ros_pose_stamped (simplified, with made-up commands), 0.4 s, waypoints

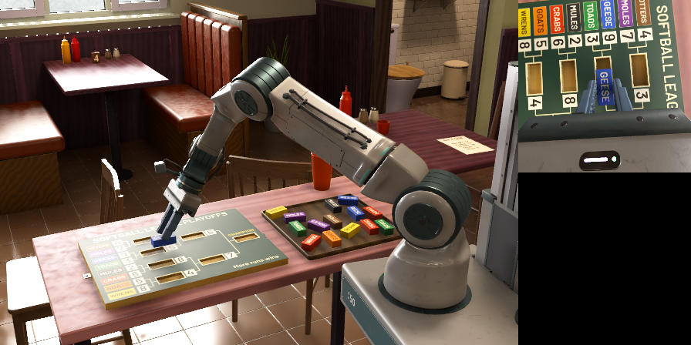R 475 -504 63, 52 9 -85, 18 -98 1, 24. Base. Camera 594 856 748, -24 -90 -37, -97 26 -1
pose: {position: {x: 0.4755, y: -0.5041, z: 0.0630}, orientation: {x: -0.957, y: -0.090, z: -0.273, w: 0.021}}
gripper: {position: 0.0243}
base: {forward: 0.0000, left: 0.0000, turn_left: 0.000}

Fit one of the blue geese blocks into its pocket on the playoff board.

pose: {position: {x: 0.5003, y: -0.4981, z: 0.0534}, orientation: {x: -0.965, y: -0.091, z: -0.245, w: 0.017}}
gripper: {position: 0.0000}
